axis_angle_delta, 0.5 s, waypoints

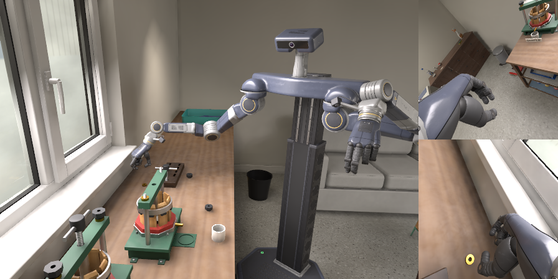R 488 -616 109, 0 0 -100, 99 -13 0, 21, tips 17 22 107, 17 72 108, 6 43 74, -10 40 66, -22 39 60. L 396 379 404, 0 0 -100, -98 -17 0, 16, tips 15 -31 125, 24 -63 125, 6 -63 125, -10 -41 66, -21 -39 60. Base. Camera 1238 610 735, -68 -66 -31, -70 72 1

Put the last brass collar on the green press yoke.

right position: -2.1 -1.6 -7.6; rotation: -0.06 0.02 -1.00 0.8; gripper: 2.1; thumb: 0.0 0.0 0.0; index: 0.0 0.0 0.0; middle: 0.0 0.0 0.0; ring: 0.0 0.0 0.0; little: 0.0 0.0 0.0
left position: 0.0 0.1 0.0; gripper: 1.6; thumb: 0.0 -0.1 0.0; index: 0.0 0.0 0.0; middle: 0.0 -0.2 0.0; ring: 0.0 0.0 0.0; little: 0.0 0.0 0.0
base: 0.0 0.0 0.0
